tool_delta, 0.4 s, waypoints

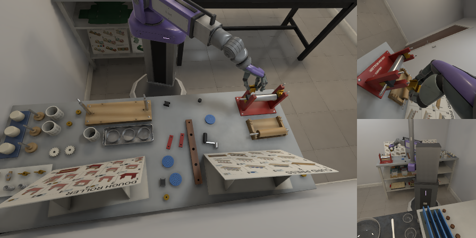R 407 645 494, 17 87 -45, 98 -18 2, 20, tips 15 30 121, 21 64 123, 4 65 123, -13 82 120, -27 84 106. Base. Camera 1705, 6 90 43, 100 -7 0

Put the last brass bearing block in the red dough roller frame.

R515523499492497493485t501507498i500495499m500499500r500500500l500500500 B500500500
